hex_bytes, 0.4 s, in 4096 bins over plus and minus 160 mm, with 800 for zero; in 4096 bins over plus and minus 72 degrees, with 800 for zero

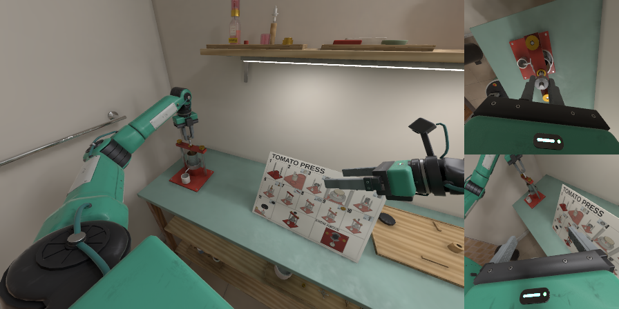R 269 272 279, -60 58 56, 78 25 57, 110. L -227 400 714, 0 100 0, 76 0 65, 27. Base. Camera 657, 0 58 81, 100 0 0

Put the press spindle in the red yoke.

8008008008008008000007F97FC85A800800800D86800800800
